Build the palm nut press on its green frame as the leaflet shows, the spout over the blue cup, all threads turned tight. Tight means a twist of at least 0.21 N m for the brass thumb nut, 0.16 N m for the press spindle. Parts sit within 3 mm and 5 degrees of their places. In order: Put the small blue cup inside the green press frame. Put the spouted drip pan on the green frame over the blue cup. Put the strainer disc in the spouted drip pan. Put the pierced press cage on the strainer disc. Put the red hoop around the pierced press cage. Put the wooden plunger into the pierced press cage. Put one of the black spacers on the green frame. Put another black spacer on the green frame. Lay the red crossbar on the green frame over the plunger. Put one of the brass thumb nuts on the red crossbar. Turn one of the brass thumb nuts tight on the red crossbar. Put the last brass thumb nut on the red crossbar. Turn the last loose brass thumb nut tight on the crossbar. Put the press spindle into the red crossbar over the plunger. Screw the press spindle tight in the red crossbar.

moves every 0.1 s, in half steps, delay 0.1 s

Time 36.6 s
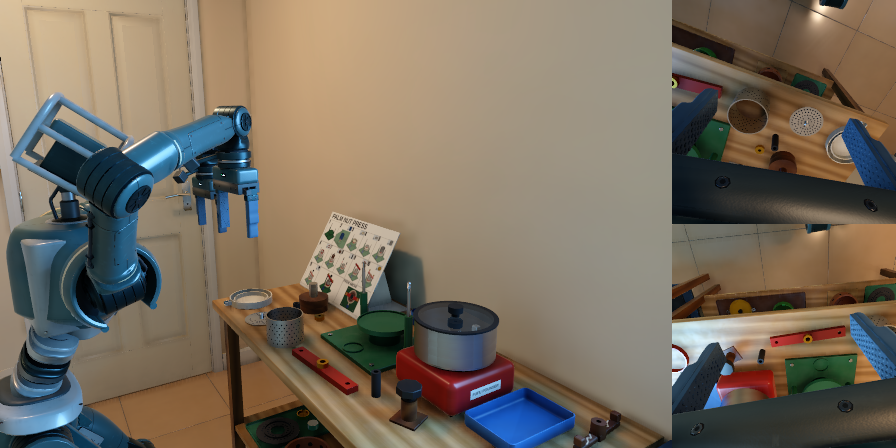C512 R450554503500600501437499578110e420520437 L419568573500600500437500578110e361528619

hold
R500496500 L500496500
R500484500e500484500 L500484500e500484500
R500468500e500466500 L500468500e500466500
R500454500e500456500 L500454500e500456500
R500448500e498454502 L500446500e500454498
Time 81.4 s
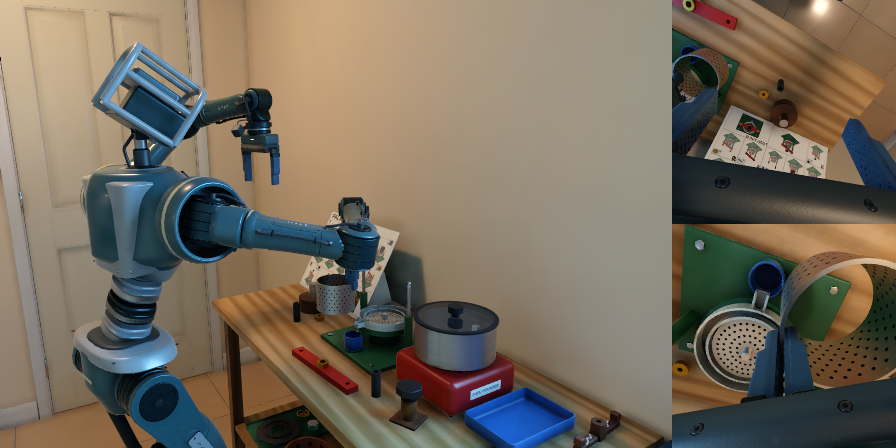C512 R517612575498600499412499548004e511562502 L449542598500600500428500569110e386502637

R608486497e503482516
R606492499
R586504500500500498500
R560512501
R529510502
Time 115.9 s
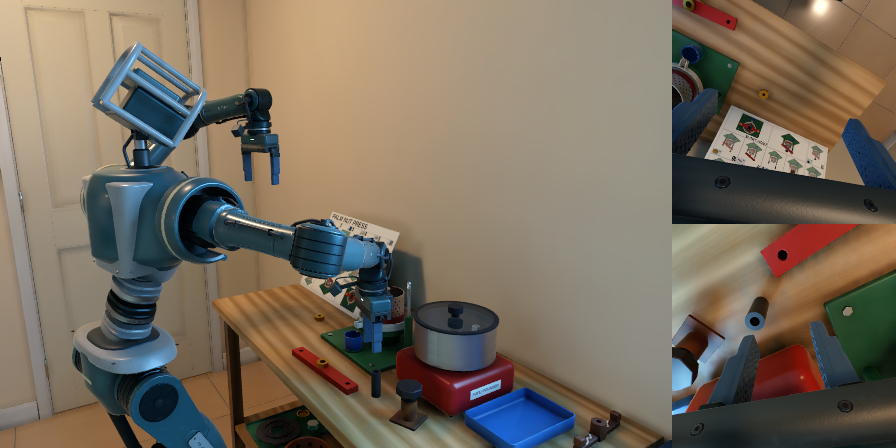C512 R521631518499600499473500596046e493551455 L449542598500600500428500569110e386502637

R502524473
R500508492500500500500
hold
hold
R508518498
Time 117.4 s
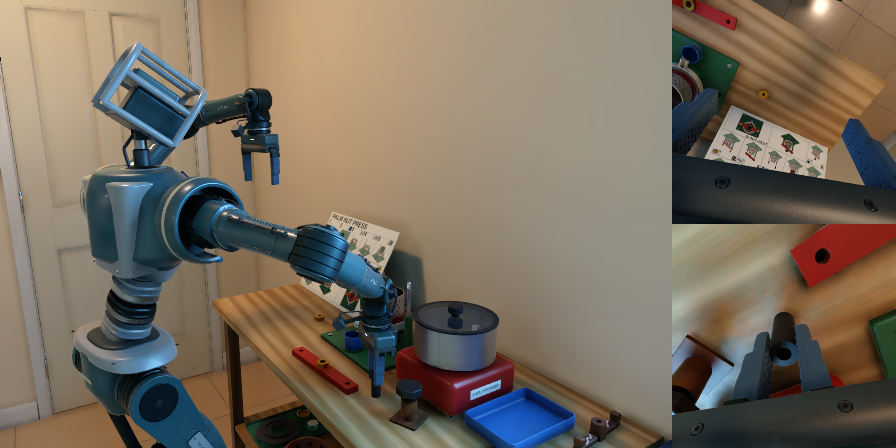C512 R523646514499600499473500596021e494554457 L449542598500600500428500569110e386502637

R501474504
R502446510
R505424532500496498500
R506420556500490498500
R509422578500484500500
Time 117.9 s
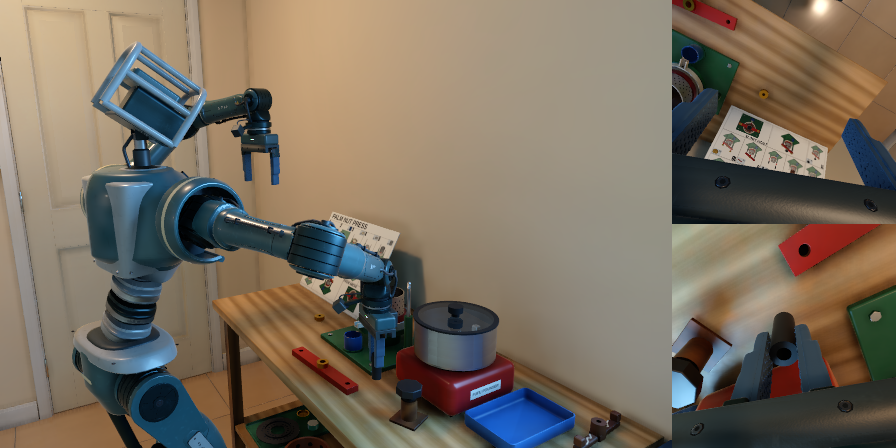C512 R523632520500600499469500595021e494553457 L449542598500600500428500569110e386502637

R513430585500478500500
R515438589500476500500e541526565
R519440594500476500500
R521440596500476500500
R524442593500476500500
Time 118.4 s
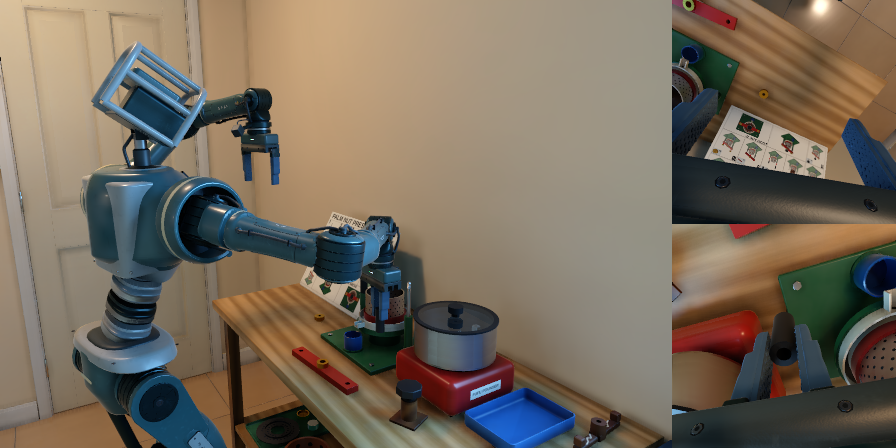C512 R527615544499600499450500587021e504560474 L449542598500600500428500569110e386502637

R530440590502476500500
R535436584502476500500
R545430572500476500500
R553424556500476500500
R559428524500482498500
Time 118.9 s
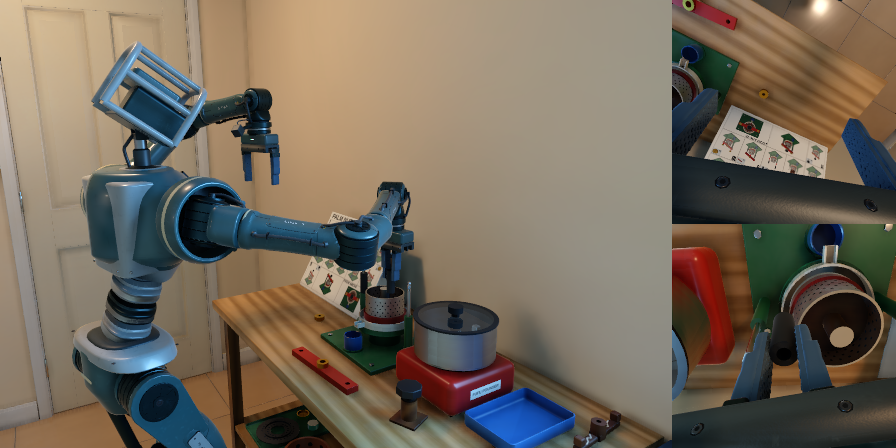C512 R538597565498600500432498573021e511559498 L449542598500600500428500569110e386502637

R558436493500490498500
R548458475
R534482470
R518498478
R507500492
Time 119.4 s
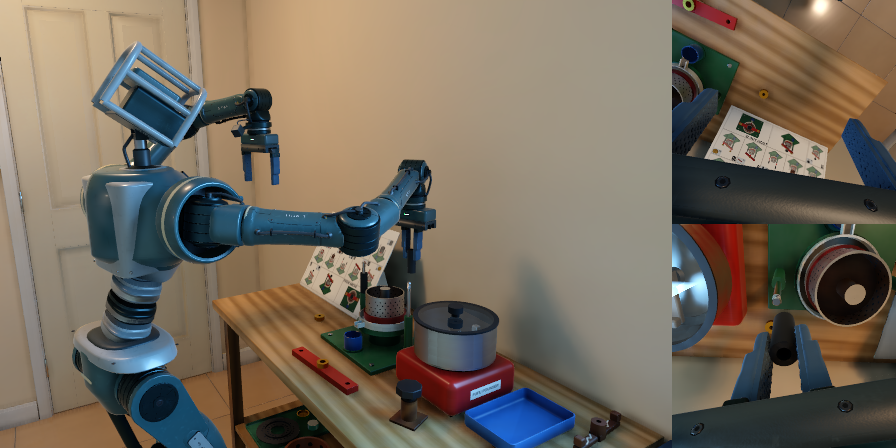C512 R549588560498600500428498570021e512555500 L449542598500600500428500569110e386502637

hold
hold
hold
hold
R490512490
R482524482498500500500e495504466
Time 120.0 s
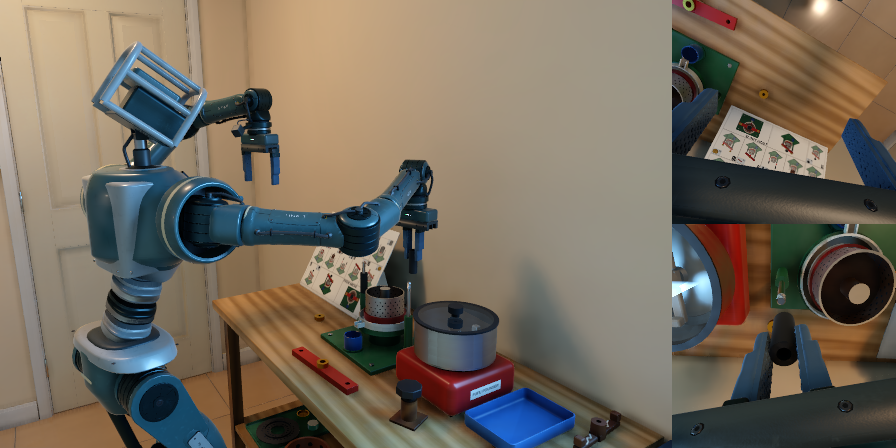C512 R549588560498600500428499570021e512555499 L449542598500600500428500569110e386502637

R486526483
R494518493500500502500
R498516500
R500514502
R500512500
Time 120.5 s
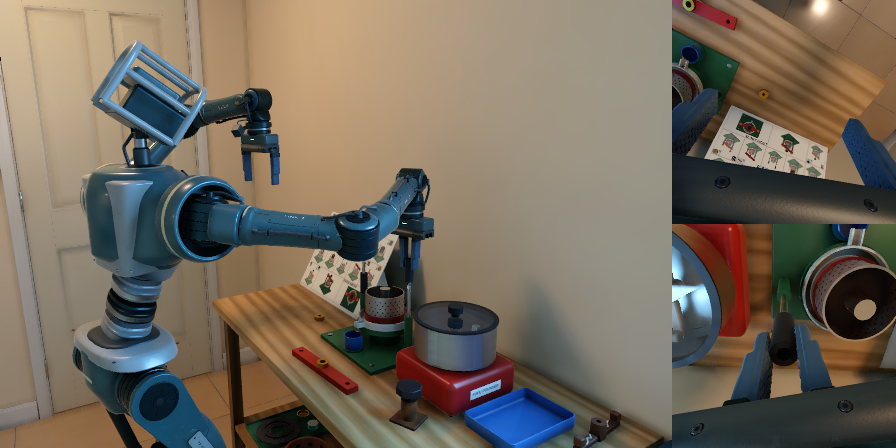C512 R546594558498600500428499570021e511556496 L449542598500600500428500569110e386502637

R500508500
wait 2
R500500500
hold
R500504500
R500526500
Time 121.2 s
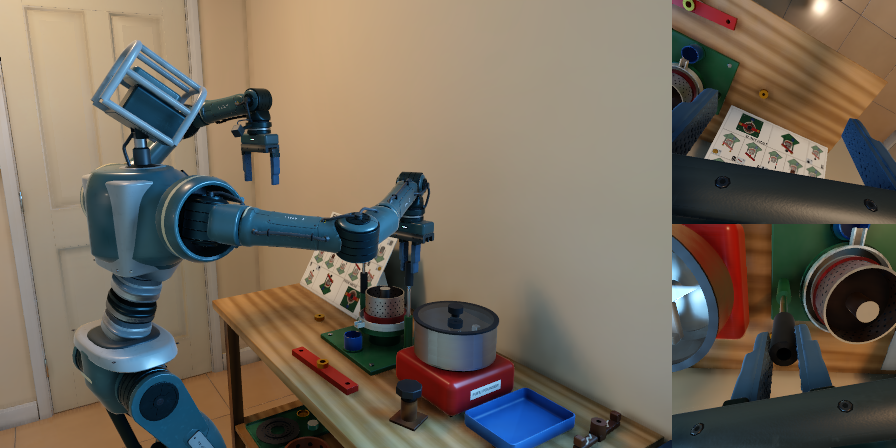C512 R546595558498600500428499570021e511557495 L449542598500600500428500569110e386502637

R500550500
R500564500
R500564500
R500562500
R500560500
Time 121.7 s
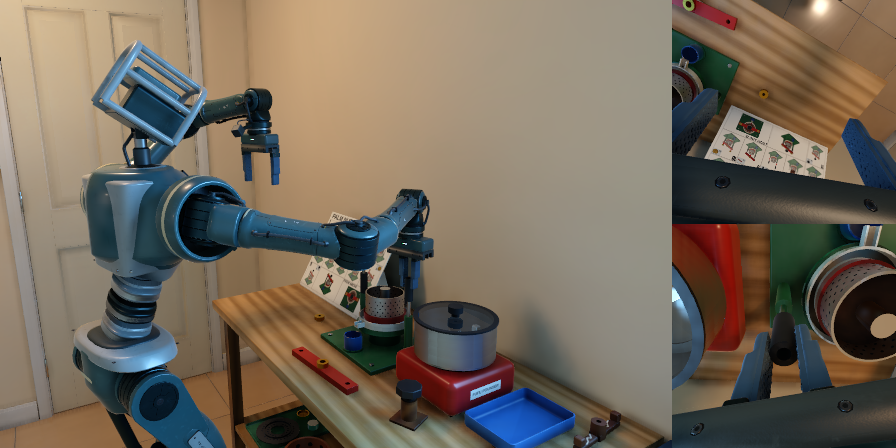C512 R546609558498600499429499570021e510562494 L449542598500600500428500569110e386502637

R500540500
R500522500500500500515
R500508500
hold
hold
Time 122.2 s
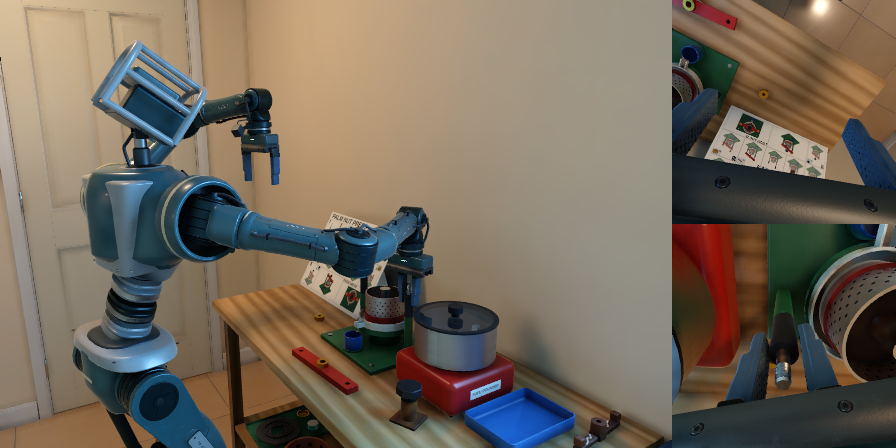C512 R546617558498600499429499570035e510565494 L449542598500600500428500569110e386502637

hold
hold
R500472500
R502444500
R502426500
R500426500
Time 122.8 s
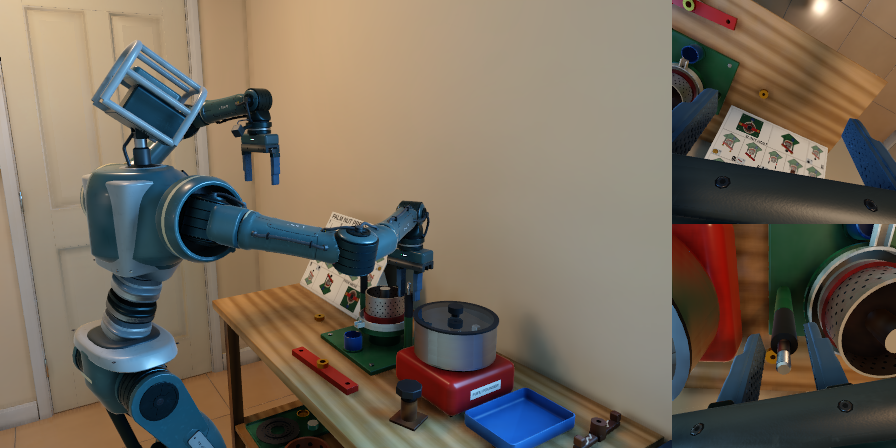C512 R546609558498600500429499570036e510562494 L449542598500600500428500569110e386502637

R490444494
R475468487e499482478
R450496476500504500500
R430518468500506500500
R417538465500506500500
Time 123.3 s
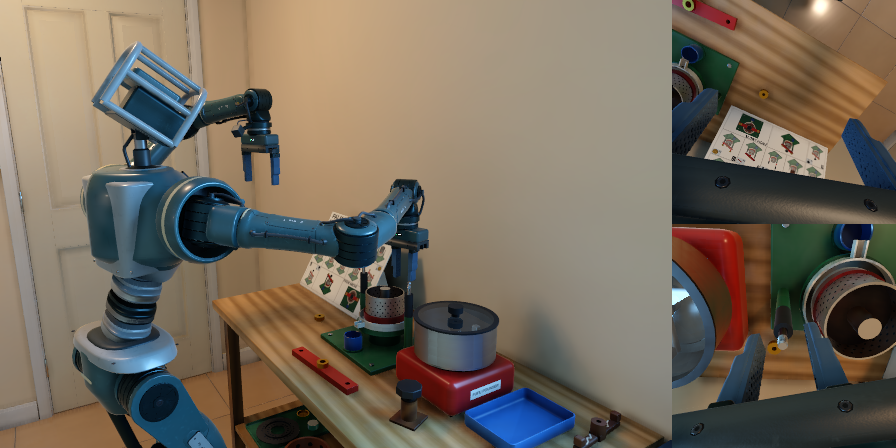C512 R539600554498600500430499571036e509559486 L449542598500600500428500569110e386502637

R413550468500508500516
R412556472500508500500
R415560476500508502500
R416564480500506502500
R418566483500506502500
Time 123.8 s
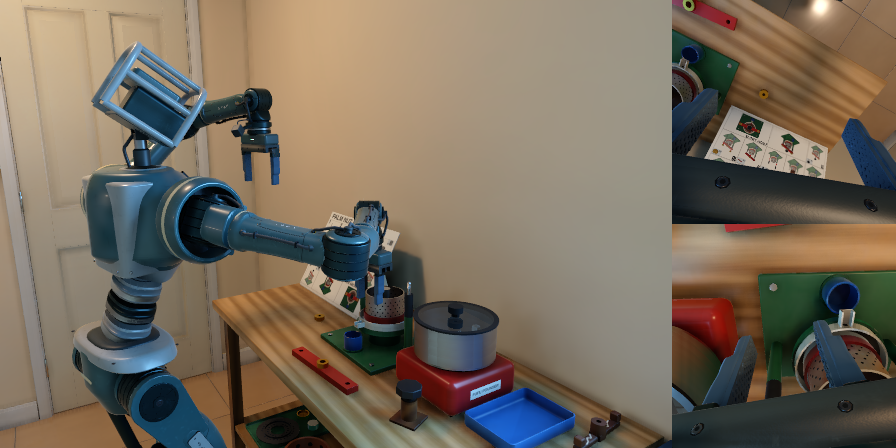C512 R516614547499600499435500576052e504561473 L449542598500600500428500569110e386502637

R419568487500508500500
R420570489500508500500
R426570492502506502500
R429574495502506502500
R447564499500506500500
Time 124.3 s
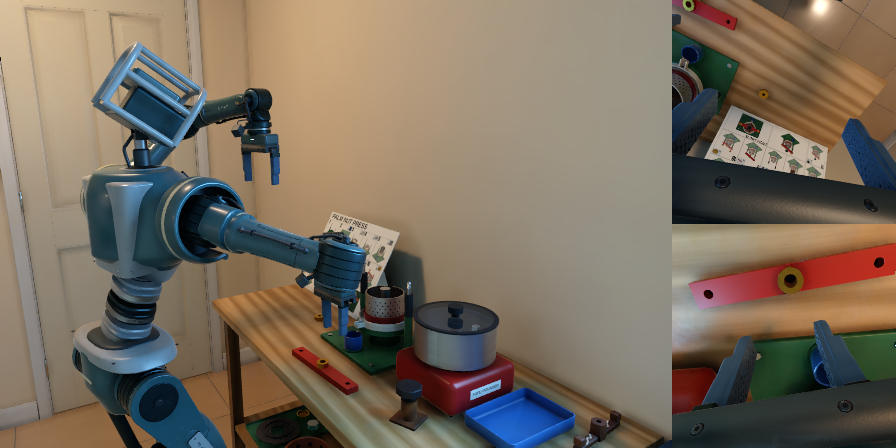C512 R496633543499600499440500580052e502566471 L449542598500600500428500569110e386502637

R463552500500506500500e501520516
R484530500
R496510499
hold
hold
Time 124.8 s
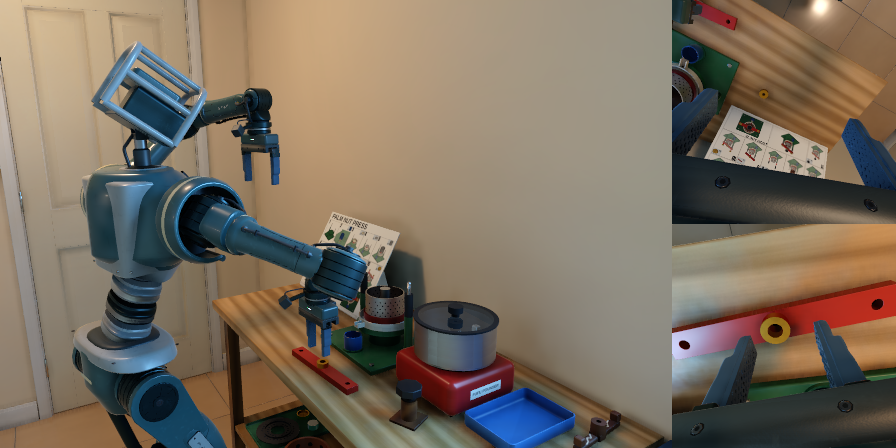C512 R489642543499600499442500582052e502568473 L449542598500600500428500569110e386502637

R509520496
R519540492
R515542493498502500500
R505530497
R498518500500500500500
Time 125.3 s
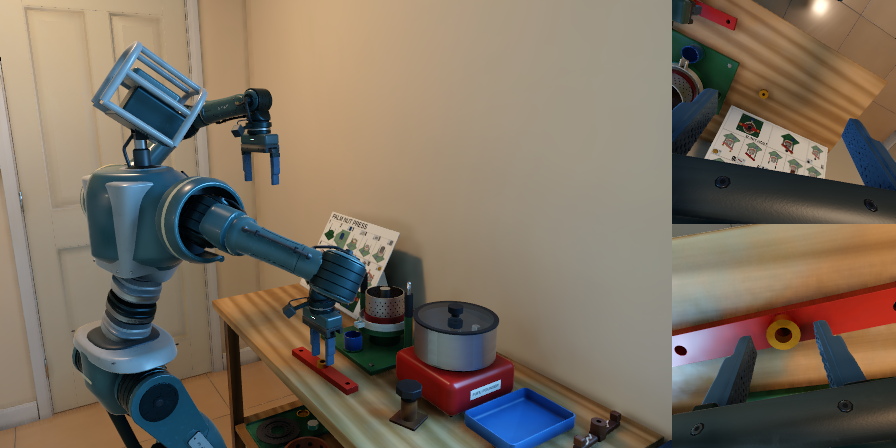C512 R492649542499600498443501582052e502570473 L449542598500600500428500569110e386502637

R498512500500500500460
R500506500500500500460
R500502500500500500460
R500500500500500500461
hold
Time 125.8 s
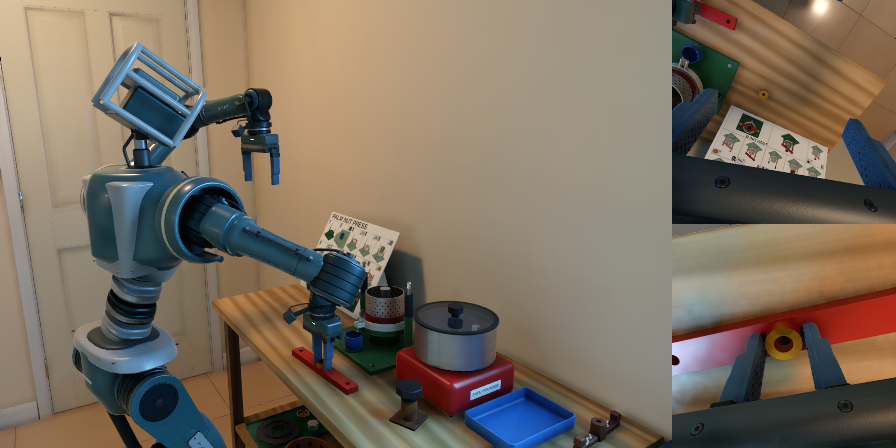C512 R492651542499600498443501582030e502571474 L449542598500600500428500569110e386502637

hold
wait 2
R501476504
R500448508
R503420522
R505406534
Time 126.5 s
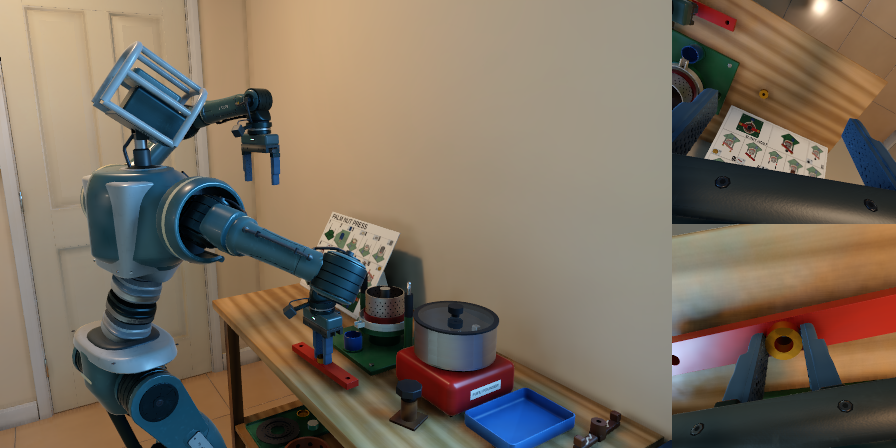C512 R492644543499600498443501582030e502569474 L449542598500600500428500569110e386502637

R514402544500502500500
R521404551502504500500
R532412550500506500500
R538414553500504500500e521484549
R547418553500504500500e520480553
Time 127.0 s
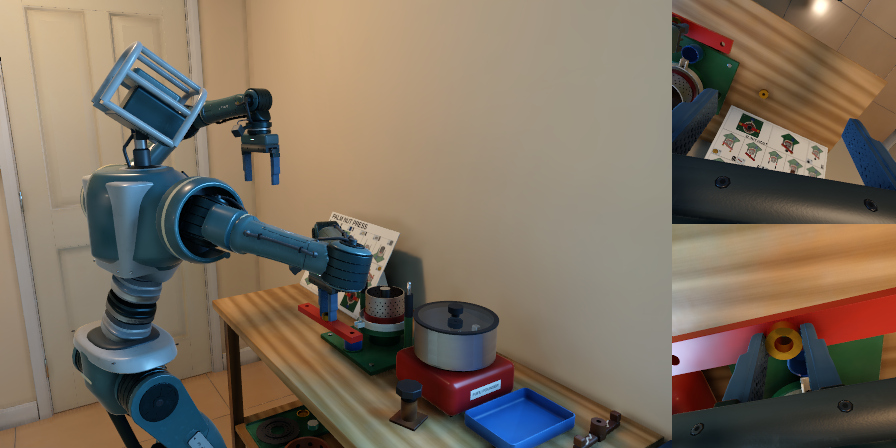C512 R497620556498600498445500584030e507566484 L449542598500600500428500569110e386502637

R555422554502504500500
R561430552500504500500
R567434553500506500500
R575438553
R581444550502504498500
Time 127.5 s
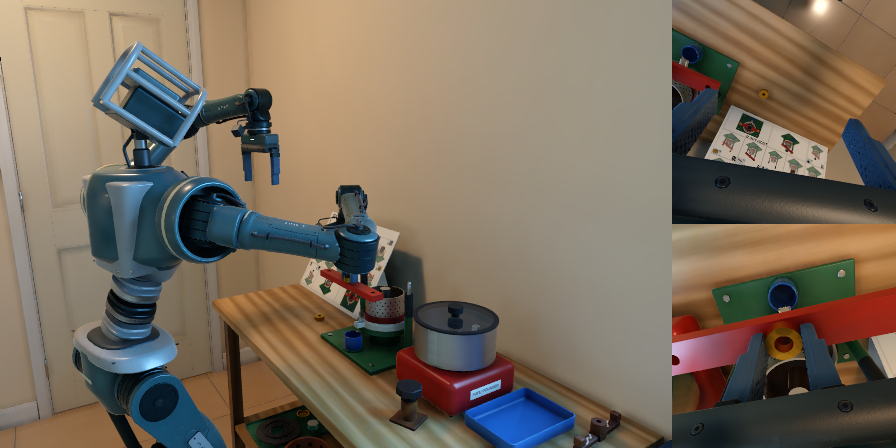C512 R513600570497600499449500586030e511561499 L449542598500600500428500569110e386502637

R584454549
R581466544
R569480534
R550494524500500498500
R529500512
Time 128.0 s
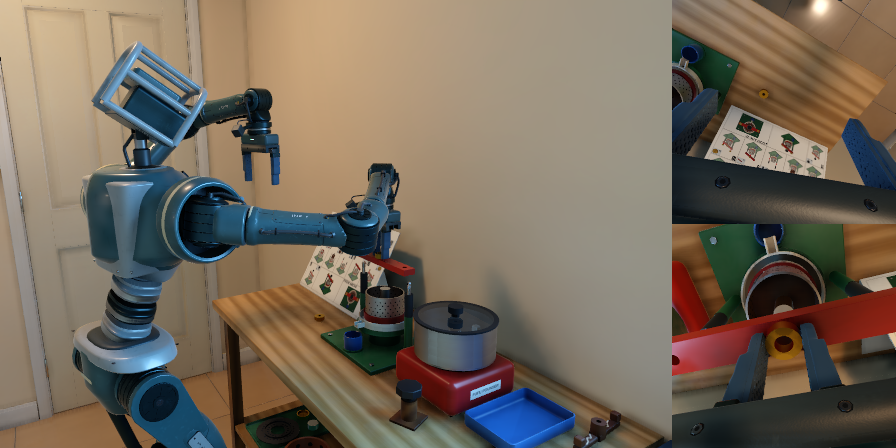C512 R533591581498600500450499586030e511557514 L449542598500600500428500569110e386502637

hold
hold
hold
R491514496
R484528491502500498500
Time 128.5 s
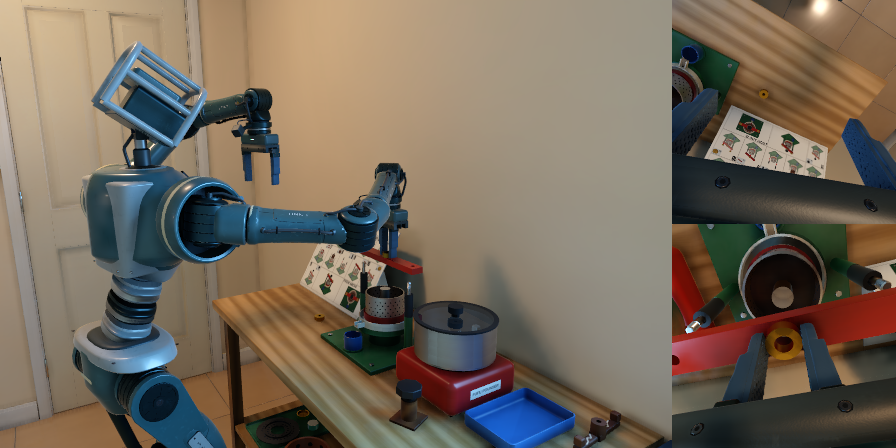C512 R535592582498600500450499586030e511557514 L449542598500600500428500569110e386502637

R486526491
R495516495e501500485
R498510500
R500510502
R500508500
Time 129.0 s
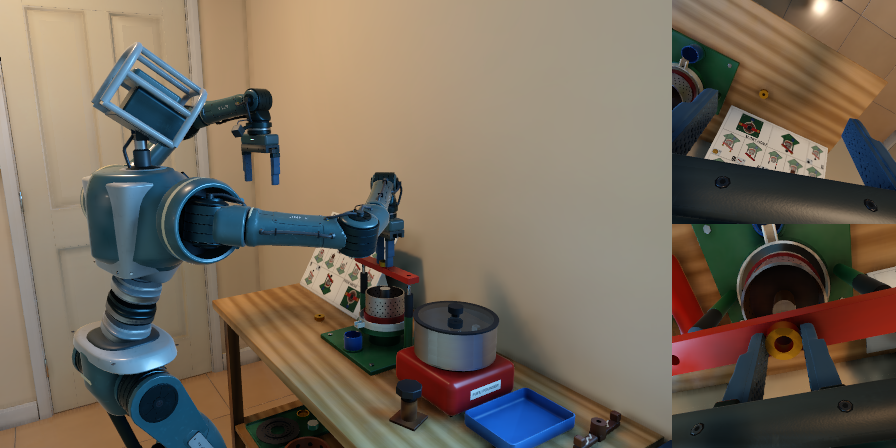C512 R533598580499600500450499586030e511559511 L449542598500600500428500569110e386502637

R500508498
hold
hold
hold
R500516500
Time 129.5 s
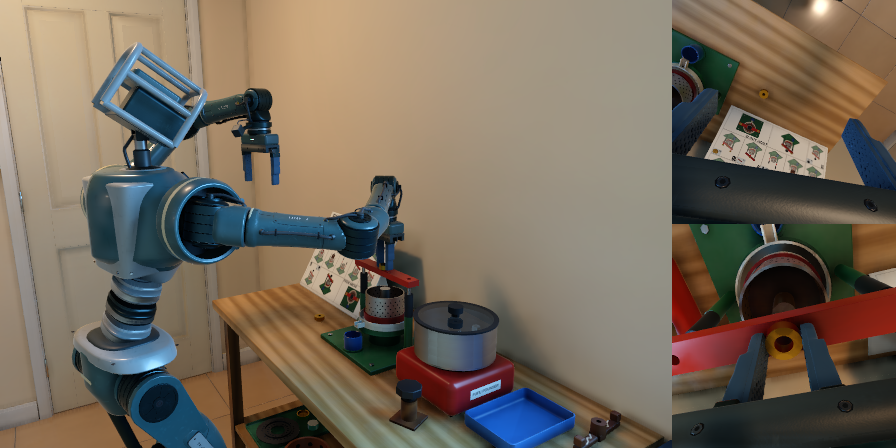C512 R533600580499600500450500586030e511560511 L449542598500600500428500569110e386502637

R500534500
R500532500
R500518500502500500515
R500506500
hold
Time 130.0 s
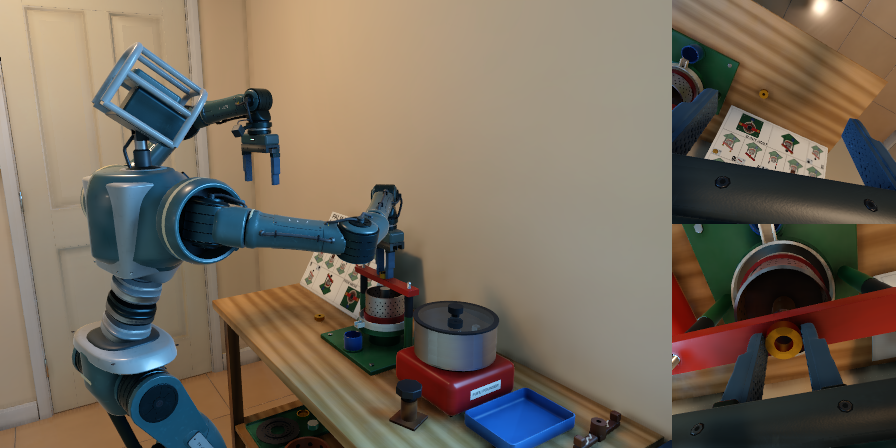C512 R533606580500600501450499587040e511562510 L449542598500600500428500569110e386502637

R500504500
hold
hold
hold
R500482500
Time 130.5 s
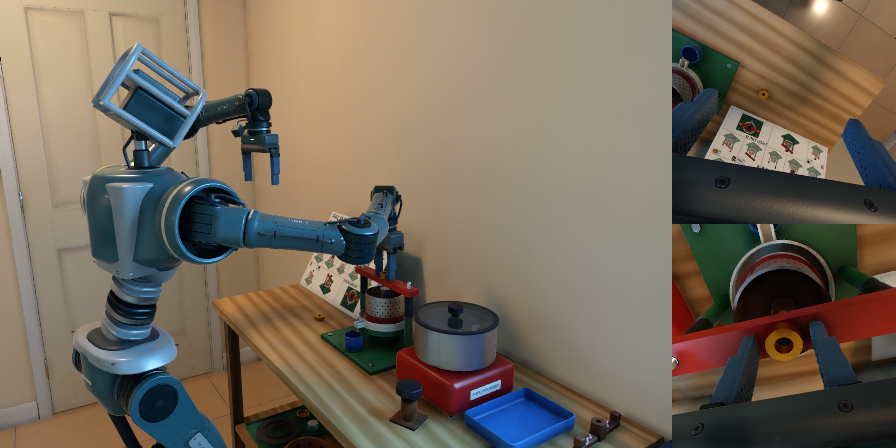C512 R533606580500600501450499587045e511562510 L449542598500600500428500569110e386502637

R498462498
R487446497
R476446493
R468458493
R464478494
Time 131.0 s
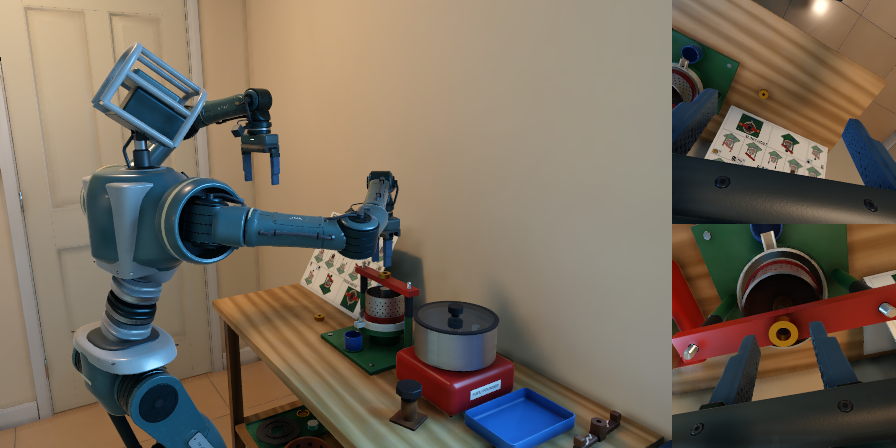C512 R529595579500600501450499586045e512559509 L449542598500600500428500569110e386502637

R475492497
R492498500
hold
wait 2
B500500501
B498497508
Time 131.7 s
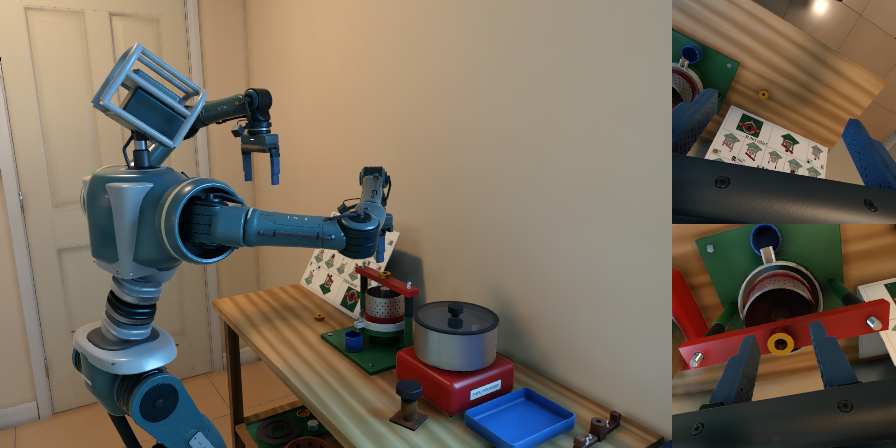C512 R525594579500600501450499586045e512559508 L449542598500600500428500569110e386502637

B496493521
B493487536
B490482550
B488479560
B487476568
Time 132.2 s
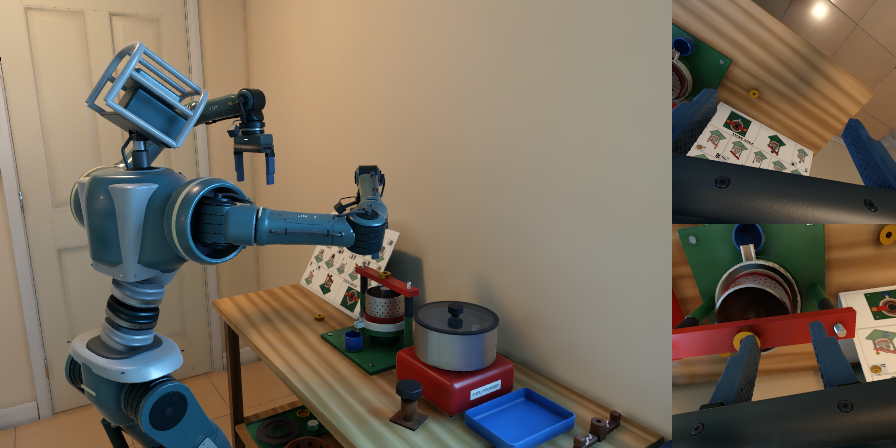C512 R520594591499600501438499578045e517559519 L442542598500600500419500558110e374502628

B486474572
B486474574
B487475570
B487477566
B489480557
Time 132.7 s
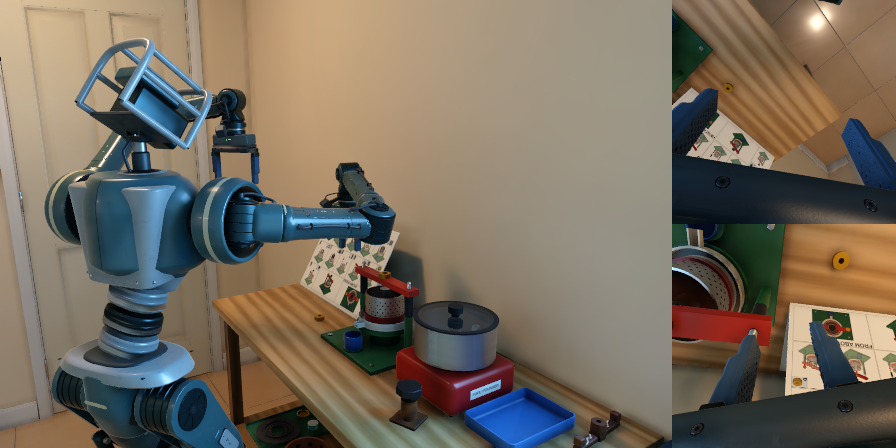C512 R507594610499600500420499559045e523559540 L429542597500600500406500535110e356502608

B492485544
B494489530
B497495514
hold
hold
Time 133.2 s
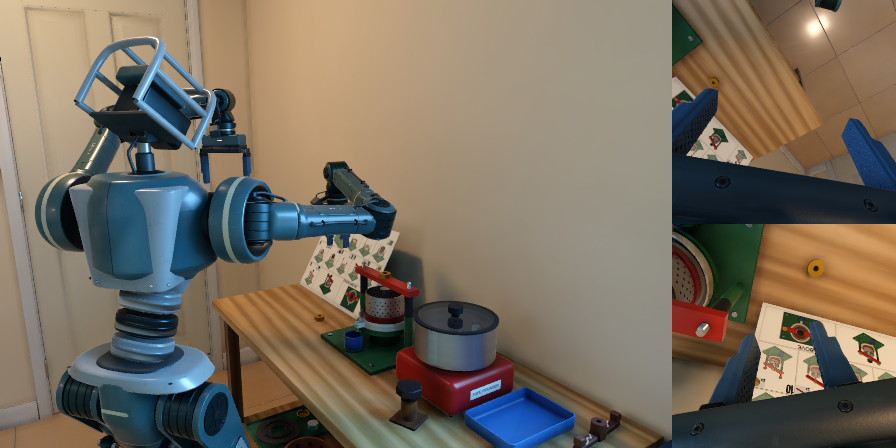C512 R501593616499600501414499551045e523559548 L425542595500600500403500526110e351502599

hold
hold
R492522502
R482546504
R469568509500498500500
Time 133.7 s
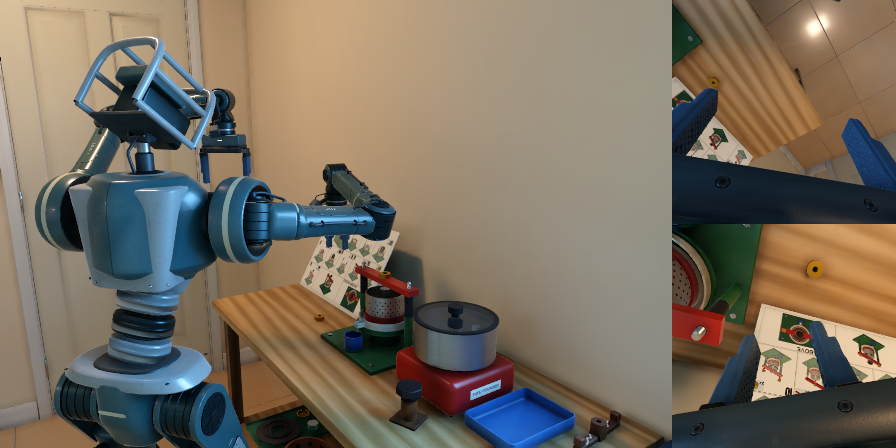C512 R500598617499600501414499552045e523561548 L425542596500600500403500526110e351502600

R460582513500498500509
R454590516498498500500
R456592516498498500500
R460592515
R464596514500498500500
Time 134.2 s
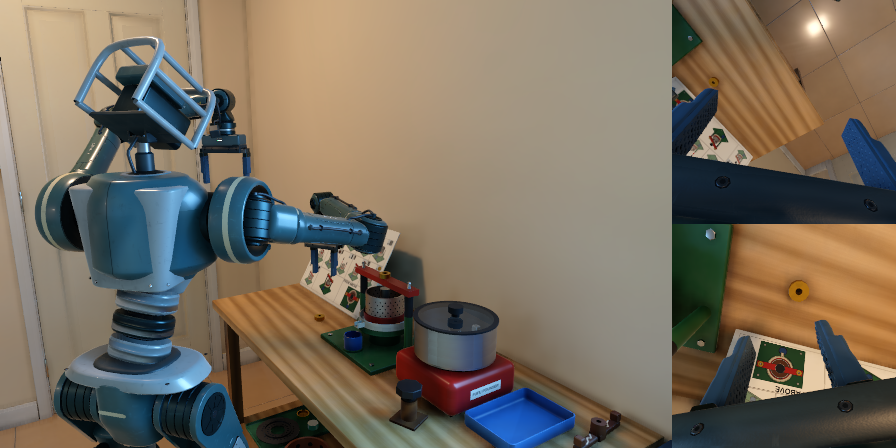C512 R489621621500600499413500550054e518571553 L425542596500600500403500526110e351502599

R472596510e478534511
R479592507500498502500
R489578505
R494562501500498500500
R498532500
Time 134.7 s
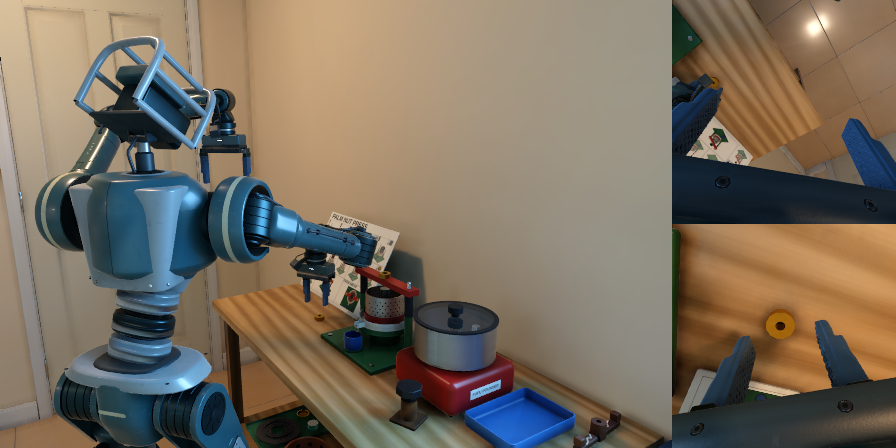C512 R485644623499600499413500549054e512580555 L425542596500600500403500526110e351502600

R498510500
R500500500
hold
R502502500
R511520504
R518538506
R511540504
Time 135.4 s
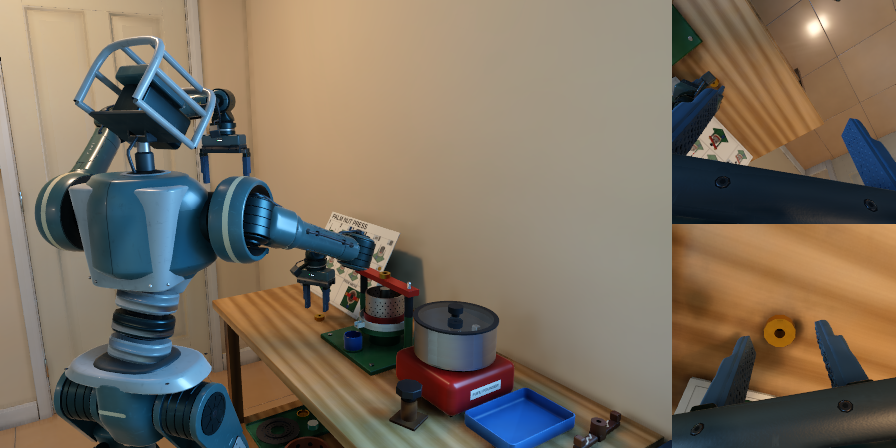C512 R486648623499600499413500549054e511582555 L425542596500600500403500526110e351502600

R504532501
R500520500
R500512500
hold
hold
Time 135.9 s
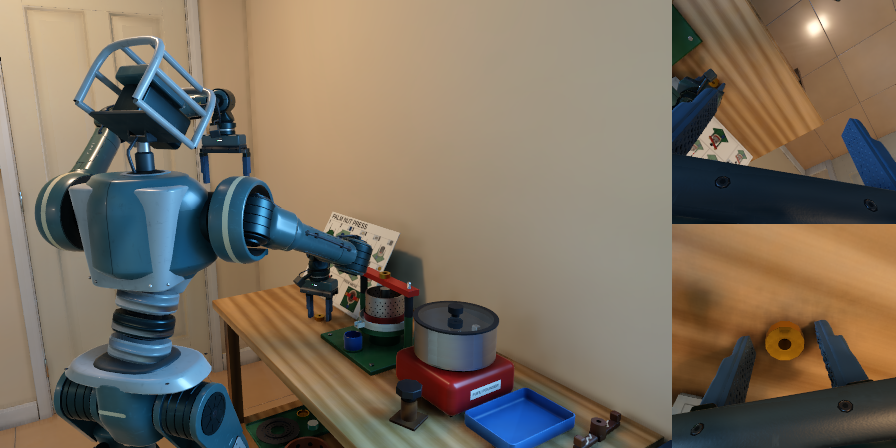C512 R487654623500600499413500549054e510584555 L425542596500600500403500526110e351502600

R500500500500500500460
R500500500500500500460
R500502500500500500460
R500502500500500500460
hold
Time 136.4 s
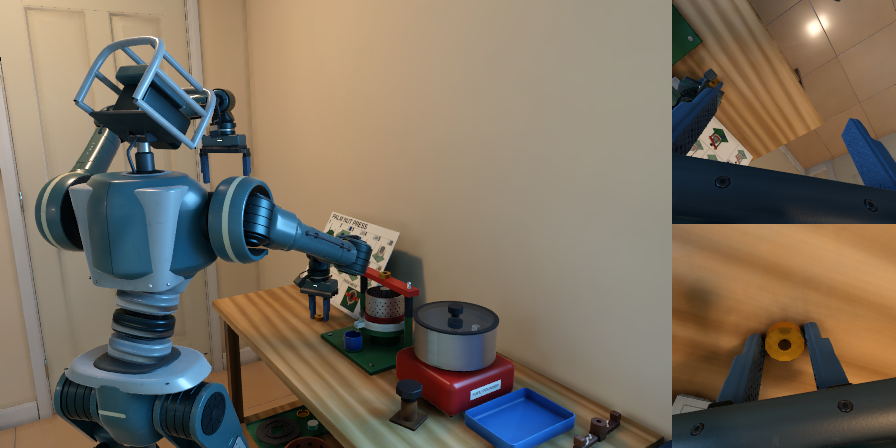C512 R487654623500600499413500549032e510584555 L425542596500600500403500526110e351502600

hold
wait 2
R502478500
R508452500500498500500
R519424504500496500500
R528412504500492500500e526456496
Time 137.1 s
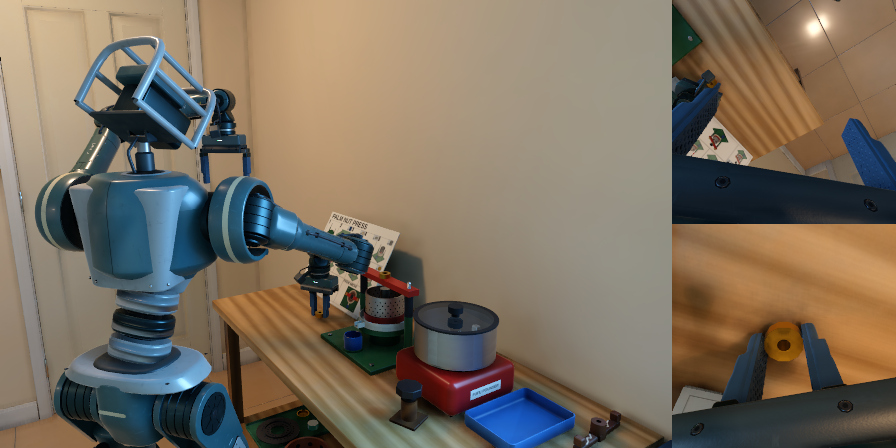C512 R488648623499600499412500548031e512580554 L425542596500600500403500526110e351502600

R535406501500490500500
R540406495500488500500
R545406492500488500500
R546408488500488500500
R549412481500490500500
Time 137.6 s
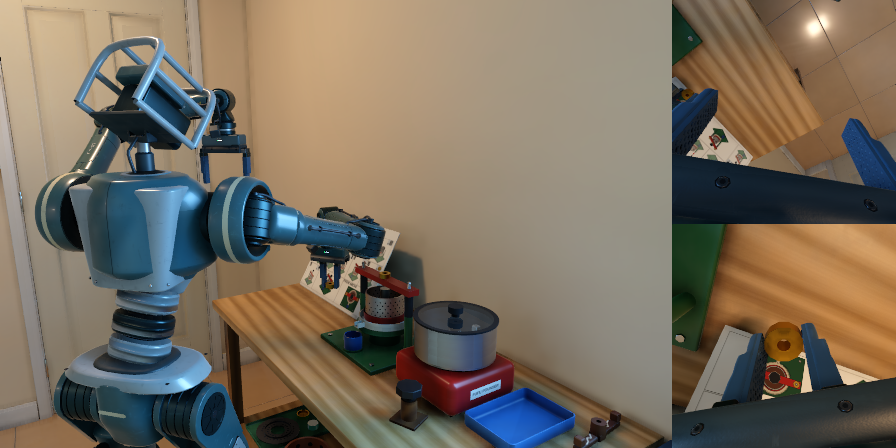C512 R498623622499600500408499539031e520569551 L425542596500600500403500526110e351502600

R552414476500490500500
R555418472498490500500
R556426465498490500500
R558434457500490498500e527466457
R559446452500490498500e527468453
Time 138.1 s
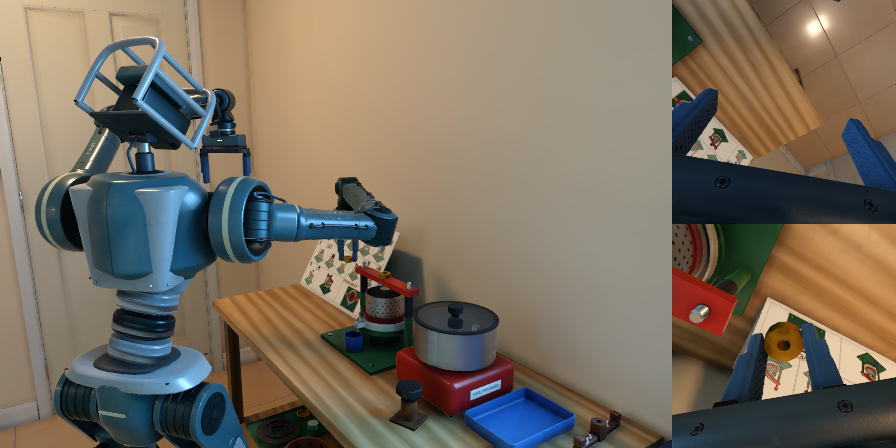C512 R512601615498600500405499530031e526560542 L425542596500600500403500526110e351502600

R546472457500492500500
R532494468498494500500
R515502484
hold
R500500500
